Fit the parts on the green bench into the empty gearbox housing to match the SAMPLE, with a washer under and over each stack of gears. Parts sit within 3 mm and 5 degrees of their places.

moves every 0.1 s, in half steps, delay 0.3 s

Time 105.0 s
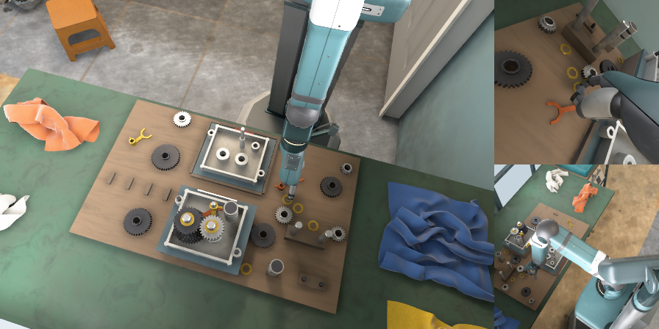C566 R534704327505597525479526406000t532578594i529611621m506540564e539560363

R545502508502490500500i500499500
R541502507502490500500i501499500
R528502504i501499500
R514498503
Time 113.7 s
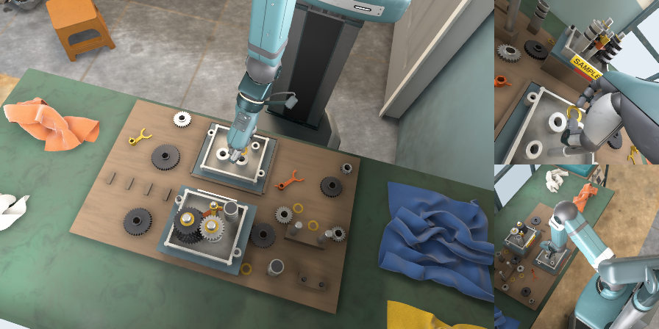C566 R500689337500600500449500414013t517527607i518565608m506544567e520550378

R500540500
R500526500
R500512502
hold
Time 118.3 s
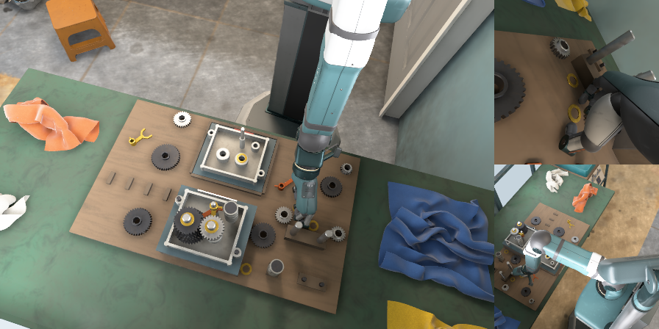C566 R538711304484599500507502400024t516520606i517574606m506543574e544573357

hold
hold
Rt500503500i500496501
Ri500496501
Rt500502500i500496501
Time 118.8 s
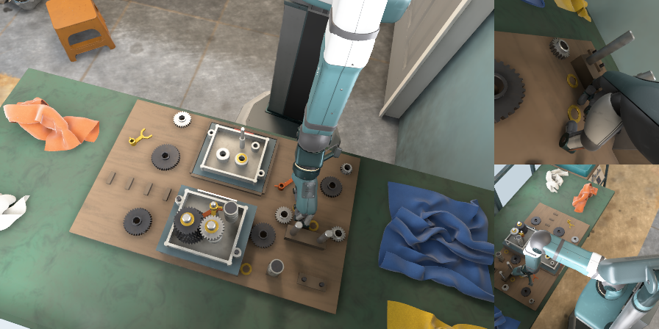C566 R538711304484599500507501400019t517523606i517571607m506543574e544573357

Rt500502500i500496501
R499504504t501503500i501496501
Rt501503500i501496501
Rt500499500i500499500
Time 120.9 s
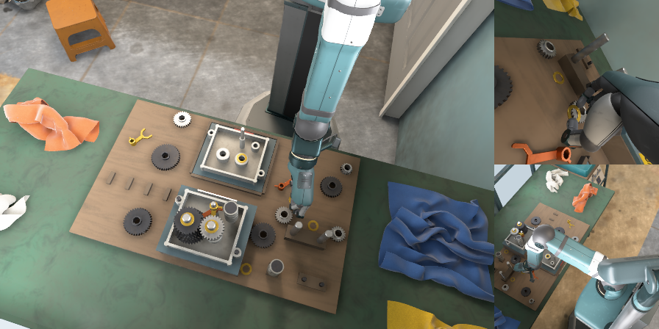C566 R533701309484599501502501400012t517527607i517565607m507544565e542565361

R415458557501528496500
R417460557499532494500
R420462554498534491500
R424466552496534491500
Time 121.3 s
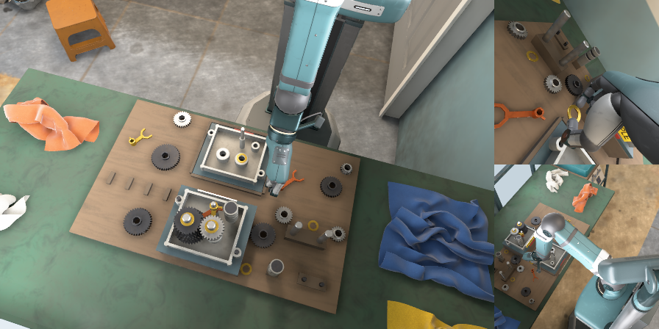C566 R519692318485599502489501401012t517527607i517565607m507544565e533554368

R425472551496534491500
R425478551496536491500
R427492549496534491500
R432512546495532493500
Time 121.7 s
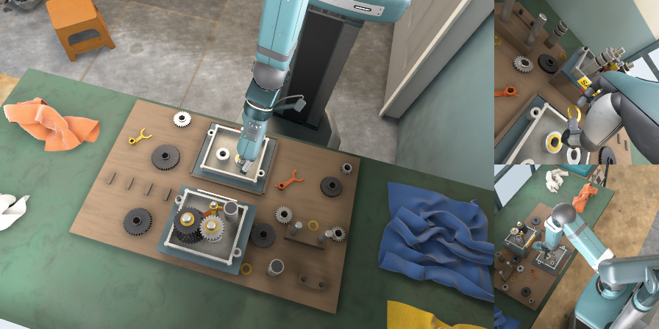C566 R502683330493600503463500407012t517527607i517565607m507544565e525546377

R446530537497524495500
R468542522498514498500
R488536509
hold
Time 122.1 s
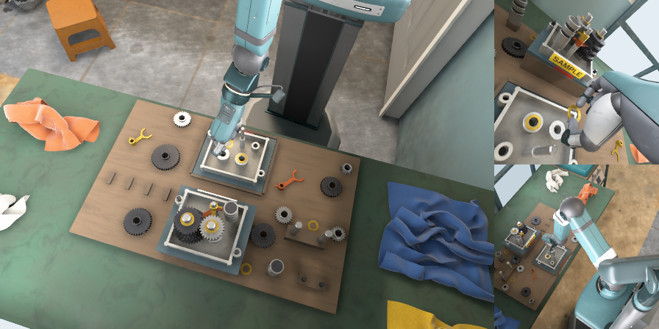C566 R491682338499600501444500417012t517527607i517565607m507544565e518545383

R498504502
hold
hold
R500522500
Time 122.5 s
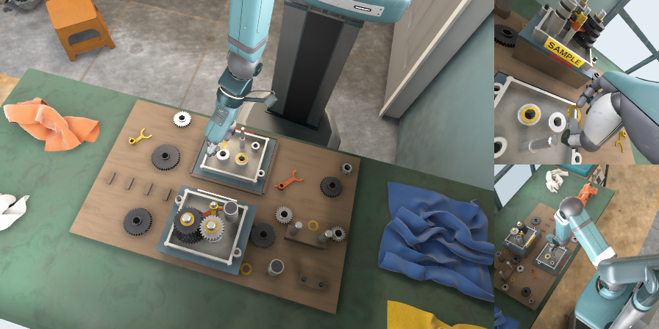C566 R487689341501600500439501420012t517527607i517565607m507544565e513550382

R500542500
R500556500
R500554500
R502540500
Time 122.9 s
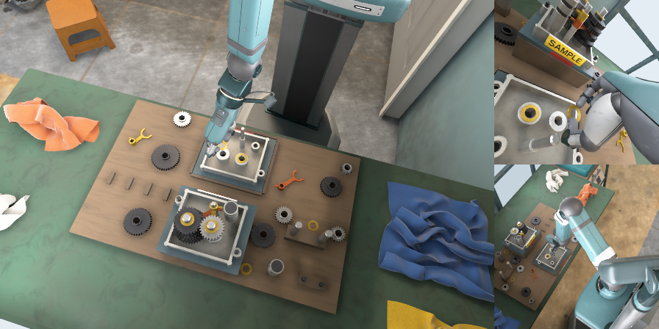C566 R487690341500600500440500420012t517527607i517565607m507544565e512551381

R502526502
hold
hold
R500500500
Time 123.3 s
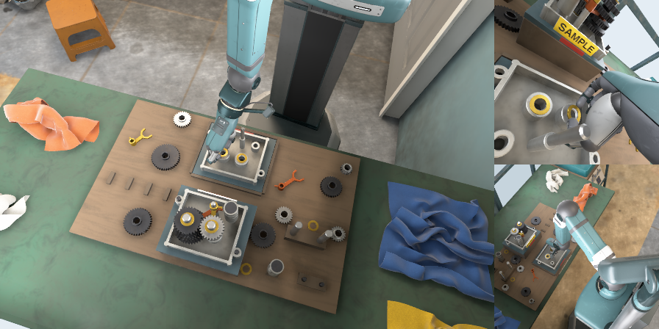C566 R487701341500600500440501420012t517527607i517565607m507544565e509560377

hold
Rt500502498i500497499m500501499
Rt500501500i500499500m500501500
Rt500499500i500501500m500499500
Rt500496501i500503500m500499501
Rt499495500i499505500
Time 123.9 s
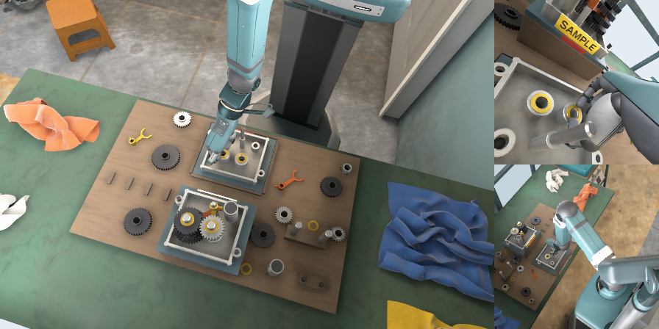C566 R487702341500600500440500420012t517527607i517565607m507544565e509562376

Rt500497500m500500504
hold
Ri500501500m500500505
Rm500500505
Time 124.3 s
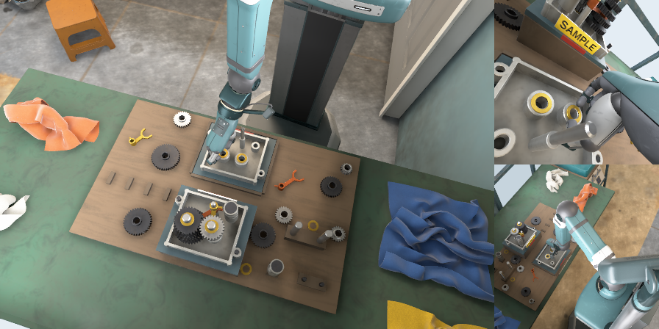C566 R487702341500600500440500420017t517524607i517568608m507543565e509562376

Rt500500499
R500498500m500500503
R500490500
R500480500
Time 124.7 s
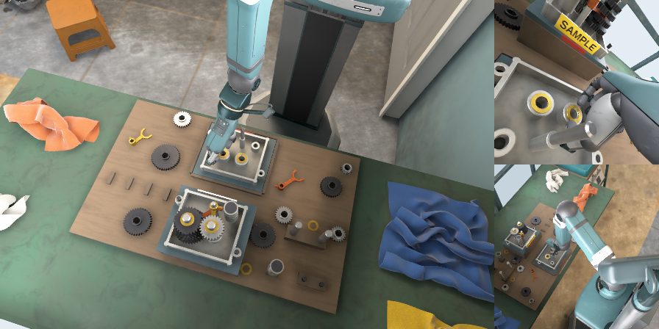C566 R487702341500600500440500420019t517523607i517570608m507543570e509562376

R500470500
R500468500
R500480500
R500492500
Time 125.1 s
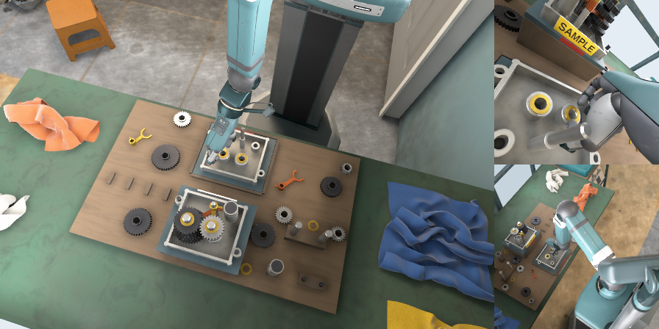C566 R487700341500600500440500420019t517523606i517571608m507543574e509560377

hold
hold
hold
Rt501498504i500504506m499500505
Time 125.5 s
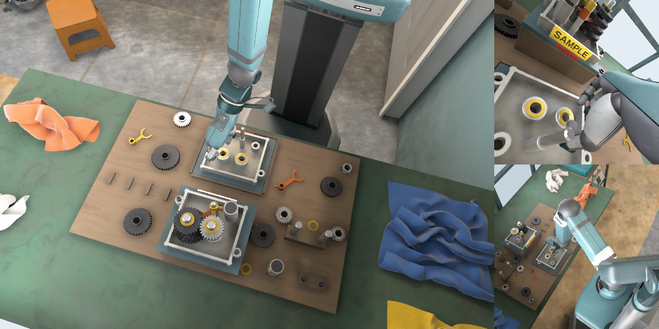C566 R487696341500600500440500420019t517523606i517571608m507543574e511556379

Rt501489514i501515515m499502521
Rt500477517i503526516m498523542
Rt499470512i506526510m500555544
Rt498476504i506519502m501554529
Rm502537510
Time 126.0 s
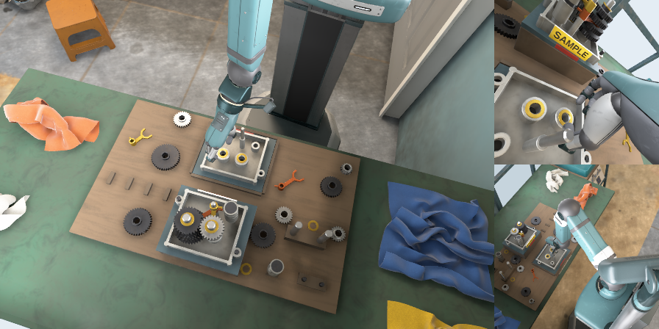C566 R487695341500600500440500420030t518517616i517581619m506543588e511556379

Rt499495499i502503499m501519500
hold
hold
hold
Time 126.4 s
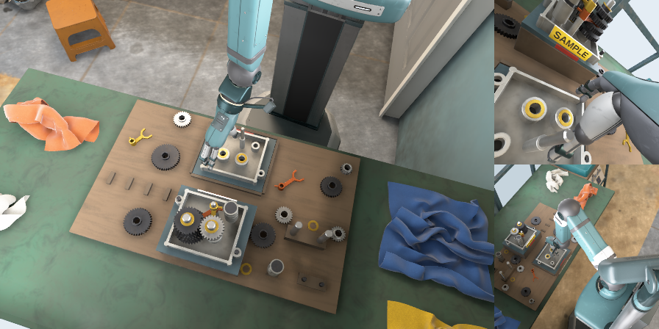C566 R487695341500600500440500420096t516489623i523605624m506599626e511556379

R500470498t500506501i500493500m500493500
R503438497t500511501i500488500m500488500
R513410487500496500500t500515501i500489500m500488500
R524402475500492500500t500513500i500489500m500488500
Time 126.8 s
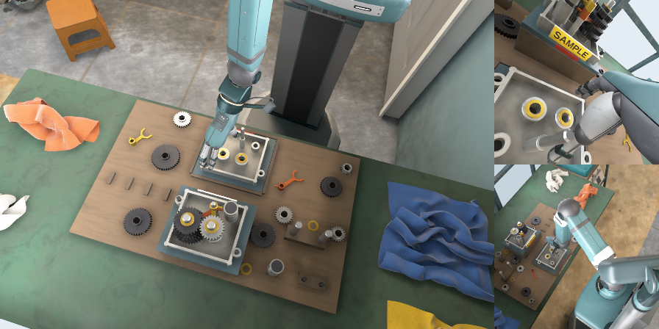C566 R487695341500600500440501420096t515488623i524604625m506606625e511556379

R539408456500486500500t500512500i500488500m500488500
R553424440500482500500t499513500i500488500m500488500
R564446424500478500500t500513500i500489500m500488500
R573464416500476500500t500511500i500488500m500488500
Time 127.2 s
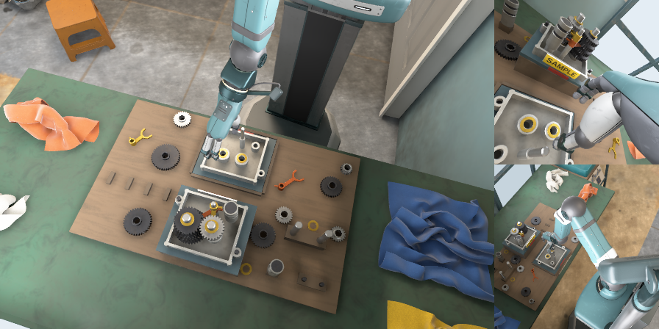C566 R490677337500600500443500418070t516504624i523588626m506591625e518543385

R576478411500476500500t500510500i500493500m500488500
R580486410500478498500t500503500i500495500m500495500
R580492410500478498500t500502500i500497500m500496500
R580494410498478500500t500499500i500499500m500499500
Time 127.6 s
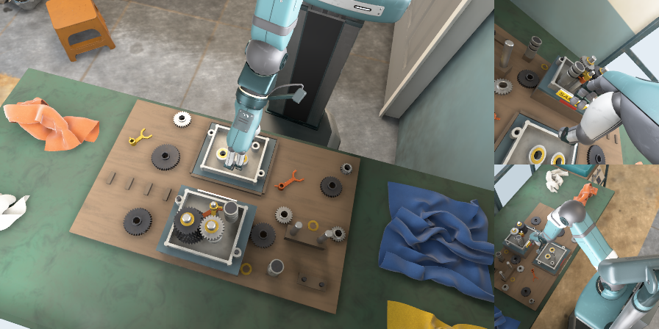C566 R501667325500600500454500411044t515517624i524575626m506577625e529536386

R580496410498480500500t500504499i500498499m500497499
R580502412498480500500t500503500i500499500m500499500
R576512417500482500500t500503500i500498500m500498500
R566524427498486500500t500505500i500497500m500498500
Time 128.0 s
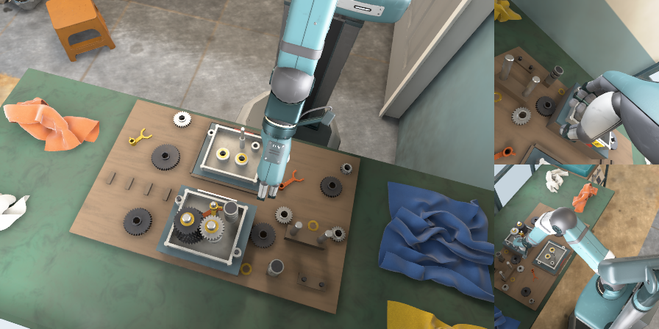C566 R518665304500600500471500404034t515521624i523570625m506570625e536538380

R544536453498492500500t499500500i500501500m501500500
R521542478498496500500t500499500i500501500m500501500
R507530495
hold
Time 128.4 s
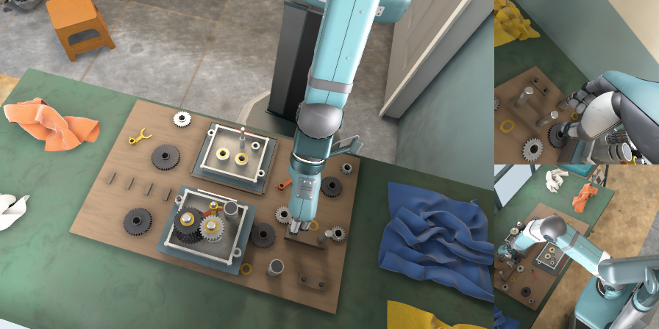C566 R532668288500600500482500402026t515526624i523567625m506568625e543545372

hold
hold
R500528500
R498554500
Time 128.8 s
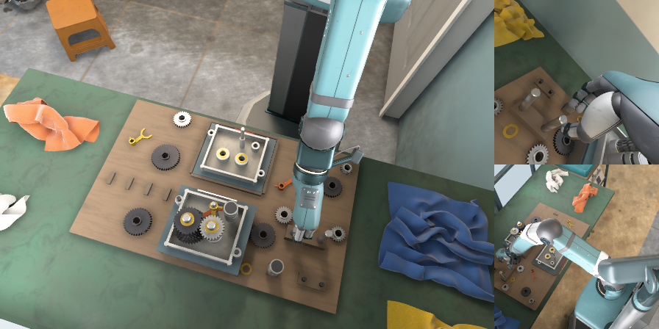C566 R533673287500600500483500401030t515524624i523569625m506569625e543550368

R498570500
R498564500
R500550500
R500534500
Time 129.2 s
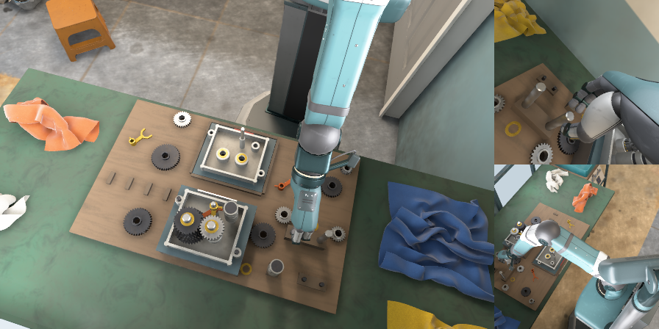C566 R533680287500600500483500401030t515524624i523569625m506569625e543554366

R500516500
hold
hold
Rt500505500i500496500m500495500
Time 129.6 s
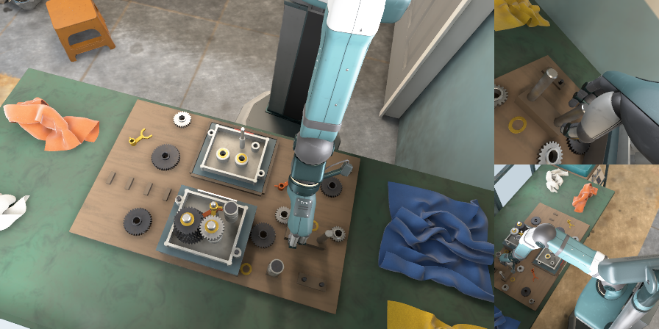C566 R533690287500600500483500401030t515524624i523569625m506569625e542562362

hold
Ri500495500m500495500
Rt500504500i500495500m500495500
Rt500504500i500495500m500495500
Ri500495500m500495500
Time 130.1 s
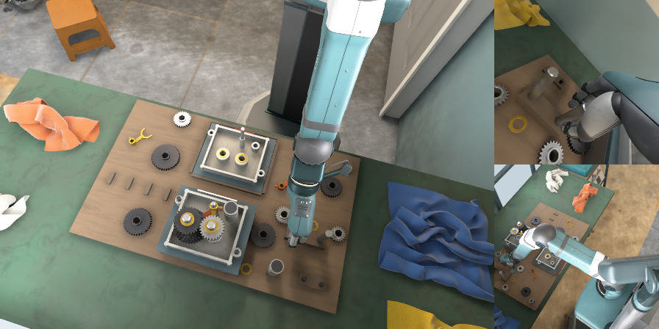C566 R533690287500600500483500401023t515528624i524566625m506566625e542562362

Rt500504500i500495500m500495500
Rt500504500i500495500m500495500
Rt500499500i500501500m500497500
Rt500506498i499497498m500498498
